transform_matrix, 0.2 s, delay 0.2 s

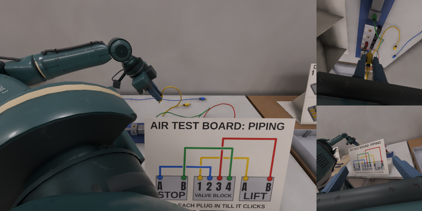R 352 -298 335, 20 98 -10, 96 -21 -16, 110. L 323 429 230, 48 -24 -84, 54 84 7, 17. Base. Head 55 40. Camera 78 70 544, 43 63 -64, 82 -57 0
right matrix: 0.182 0.964 0.196 0.352 0.068 -0.211 0.975 -0.298 0.981 -0.164 -0.104 0.335; gripper: 0.110
left matrix: -0.691 0.537 0.484 0.323 0.484 0.841 -0.243 0.429 -0.537 0.066 -0.841 0.230; gripper: 0.017
base: 0.000 0.000 0.000
head: 0.968 0.697

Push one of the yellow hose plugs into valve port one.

right matrix: 0.181 0.964 0.196 0.352 0.068 -0.211 0.975 -0.298 0.981 -0.164 -0.104 0.335
left matrix: -0.633 0.516 0.577 0.347 0.414 0.856 -0.310 0.388 -0.654 0.042 -0.755 0.160; gripper: 0.000
head: 0.966 0.697
